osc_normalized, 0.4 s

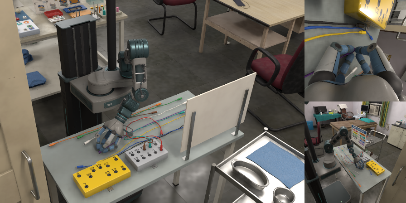R 397 -213 24, 12 -76 -64, -63 -56 54, 13, tips 0 -18 157, 12 0 155, 0 15 155, -17 0 157. Base. Camera 1520 -892 1289, -60 53 -60, 63 77 5

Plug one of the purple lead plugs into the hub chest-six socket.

[0.000, 0.001, 0.100, 0.000, 0.000, 0.000, 0.87, 0.000, 0.000, 0.000, 0.000, 0.000, 0.000, 0.000, 0.000, 0.000, 0.000, 0.000, 0.000, 0.000, 0.000, 0.000]
